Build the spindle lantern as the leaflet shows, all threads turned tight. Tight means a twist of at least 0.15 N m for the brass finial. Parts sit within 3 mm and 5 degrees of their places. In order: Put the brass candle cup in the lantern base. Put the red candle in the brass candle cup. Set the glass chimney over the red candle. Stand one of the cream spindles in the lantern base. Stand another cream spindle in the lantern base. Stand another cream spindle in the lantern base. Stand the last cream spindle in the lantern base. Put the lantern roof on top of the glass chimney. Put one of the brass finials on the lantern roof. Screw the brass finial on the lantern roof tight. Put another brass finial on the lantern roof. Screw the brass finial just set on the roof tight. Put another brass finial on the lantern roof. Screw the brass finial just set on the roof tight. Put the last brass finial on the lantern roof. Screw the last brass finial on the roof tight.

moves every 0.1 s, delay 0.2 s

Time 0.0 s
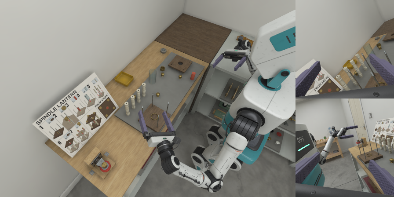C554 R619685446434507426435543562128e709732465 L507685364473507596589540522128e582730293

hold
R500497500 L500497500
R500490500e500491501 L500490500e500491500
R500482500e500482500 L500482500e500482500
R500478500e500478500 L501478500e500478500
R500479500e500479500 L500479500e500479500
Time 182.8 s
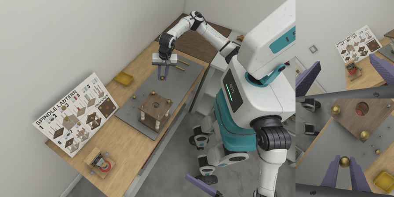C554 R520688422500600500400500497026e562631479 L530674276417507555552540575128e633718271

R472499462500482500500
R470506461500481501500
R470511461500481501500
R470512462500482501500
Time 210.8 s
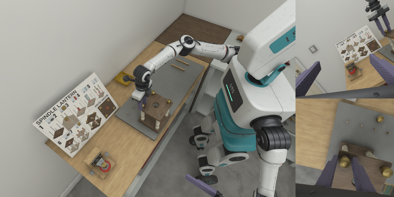C554 R494703386500600500546500589038e549638437 L530674276417507555553540575128e633718271

R486494537500490500500
R483505546500488500510
R481512549500487500500
R481515547500486500500
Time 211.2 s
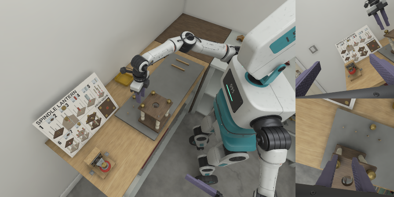C554 R489698398500600500535500594038e549637445 L530674276417507555553540575128e633718271

R484523540500486500500
R487534533501486500500
R490542527501487501500
R491547523500487501500
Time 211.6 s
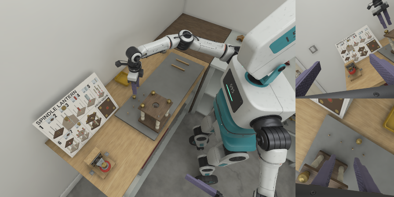C554 R482707417500600499515501599048e548644453 L530674276417507555553540575128e633718271

R492548520500487500500
R492545517500489500500
R495534510500493501500
R498521506500497501500
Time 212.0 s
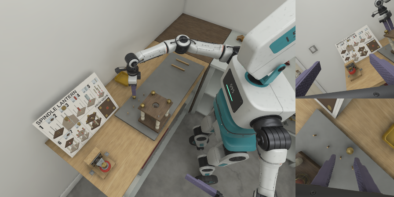C554 R478728428501600500495500600048e548655455 L530674276417507555553540575128e633718271

R499510503
hold
hold
hold
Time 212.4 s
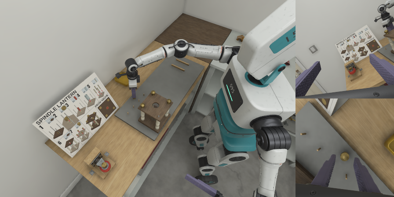C554 R477736430500600500490500599048e548658455 L530674276417507555553540575128e633718271

R500505500
R500511500
R501517500
R501520500
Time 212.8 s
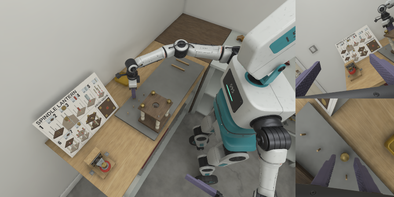C554 R477737430500600500490500599048e548659455 L530674276417507555553540575128e633718271

R500518500
R500513500
R500507499
hold
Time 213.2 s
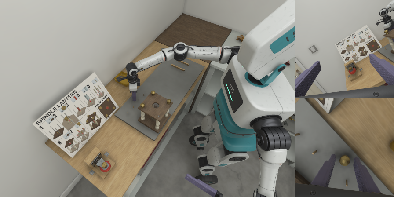C554 R478745430500600500490500600048e548663453 L530674276417507555553540575128e633718271

hold
hold
R500500501500499500466
hold
R500500500
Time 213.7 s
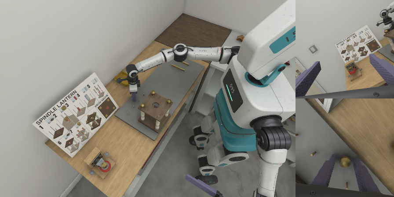C554 R478746430500600500490500599048e548664453 L530674276417507555553540575128e633718271

hold
hold
hold
hold
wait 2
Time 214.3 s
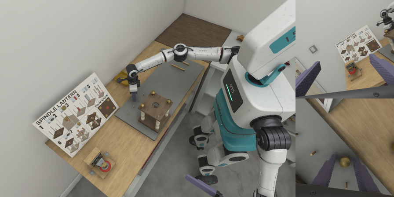C554 R478746430500600500489500599028e548664453 L530674276417507555553540575128e633718271

hold
R500495500
R500486500
R502476497500498500500
R505467493500494500500e501477507 Le499500500
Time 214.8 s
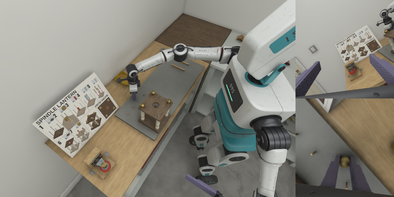C554 R478745430500600500489500599026e548662454 L530674276417507555553540575128e633718271

R508463489500489500500
R511465484500485500500
R514469481500483499500
R514469481500481499500
